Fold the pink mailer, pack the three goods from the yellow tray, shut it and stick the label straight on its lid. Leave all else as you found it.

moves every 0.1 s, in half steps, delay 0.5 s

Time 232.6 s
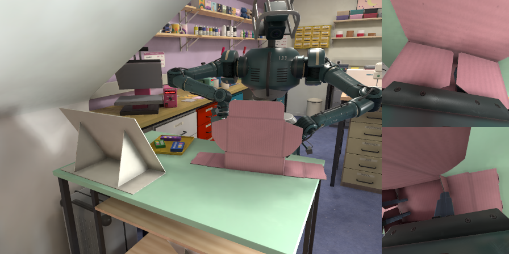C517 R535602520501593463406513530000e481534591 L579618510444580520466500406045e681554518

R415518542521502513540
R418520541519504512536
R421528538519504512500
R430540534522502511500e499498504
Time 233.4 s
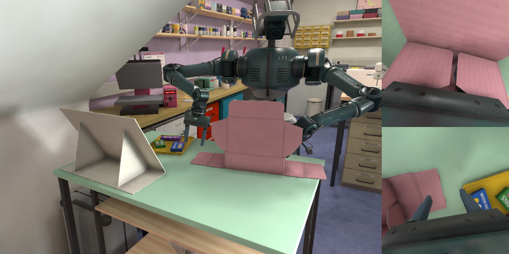C517 R501605538484598491407488534068e475531606 L579618510444580520466500406045e681554518

R501518498
hold
hold
R502508494500500500500
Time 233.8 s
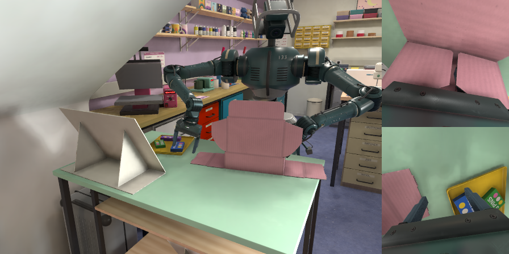C517 R489615544474596508409473533090e476533603 L579618510444580520466500406045e680554518

R504506489
R509506486
R513504485498500499500
R512498487494500492500
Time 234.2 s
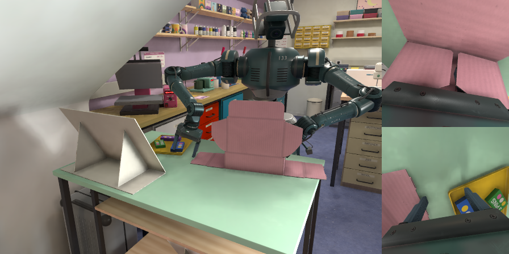C517 R489618544473596509410472533089e476534601 L579618510444580520466500406045e680554518

R509488492492502481500
R511480493488502471500
R516472490487500469500 L501518503502500501500
R528462486490498478500
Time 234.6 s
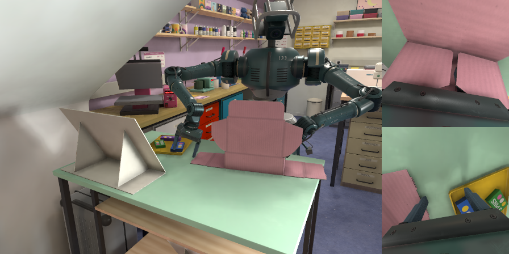C517 R490618543474596510410472532089e477534600 L579618510444580520466500406045e680554518

R539452483495500490500
R552452481497500495500
R548464482499500497500
R501496498502500507500
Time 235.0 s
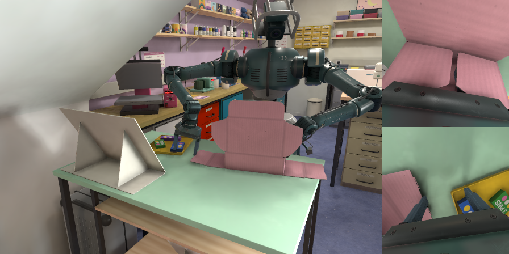C517 R491617542483598507408481533089e475533604 L579618510444580520466499406045e681554518

R451528516505500516500 L501518503
R439558520508500519500
R453570515508500519500
R482548503505500516500
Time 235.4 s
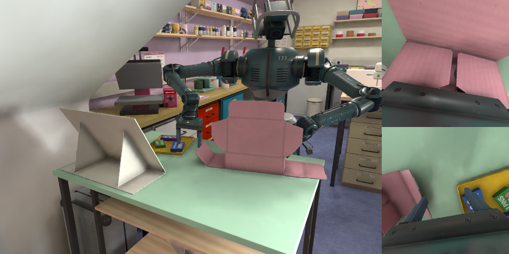C517 R497607540495600502406495534089e475531606 L579618510443580520466499406045e681554518

R508516496
R522494490495500488500
R526482490488500471500e492490527
R529466488486500464500e489482534
